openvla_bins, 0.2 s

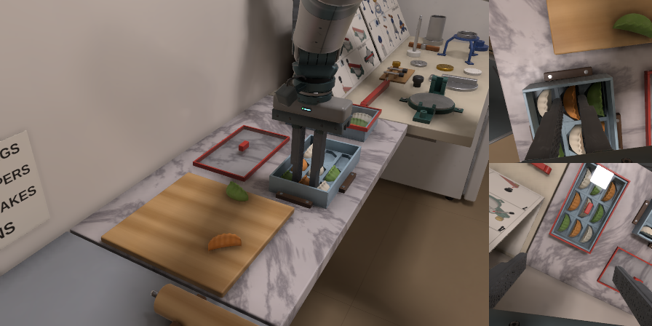R 130 -317 1039, 0 87 50, -20 49 -85, 128. L 115 31 837, -1 87 50, -87 -25 43, 23. Camera 473, 0 -86 -50

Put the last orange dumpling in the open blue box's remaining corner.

128 128 128 128 128 128 255 128 121 125 128 128 128 45
